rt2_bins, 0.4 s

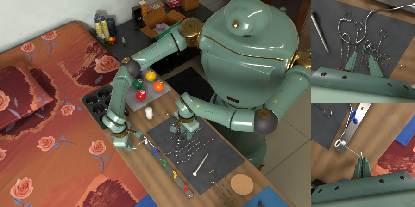R 626 -286 36, -6 15 -99, 92 40 0, 1. L 453 -101 46, 1 0 -100, -39 -92 0, 35. Base. Camera 1119 228 1191, -51 -36 -78, -51 86 -7

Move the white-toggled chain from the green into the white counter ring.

0 127 126 123 115 130 72 254 128 128 128 128 128 128 173 128 128 128
